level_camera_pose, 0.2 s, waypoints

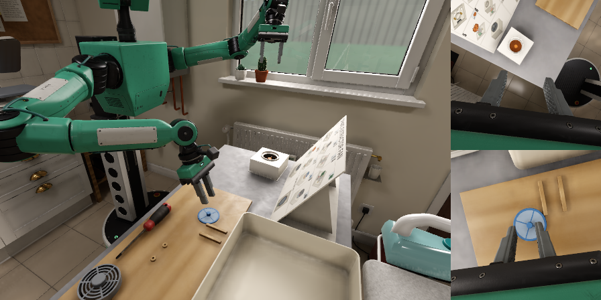R -42 438 525, 33 93 -16, -47 2 -88, 28. L 177 92 930, -6 93 -37, -99 -1 14, 56. Base. Camera 525, 1 47 88, 100 -3 0
R490609381533593484453502412028 L544523483494593463401499514056 B500500500

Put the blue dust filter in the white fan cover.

R489611380533593484453502412028
